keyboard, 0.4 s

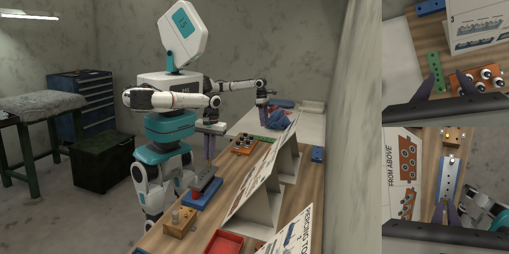R 92 523 1098, 0 100 0, -90 0 43, 11. L 490 546 1681, 17 98 -12, -54 -1 -84, 68. Base. Camera 687, 1 33 94, 100 -2 0

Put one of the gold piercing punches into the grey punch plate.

R> x11 L> d19 f45 w31 q4
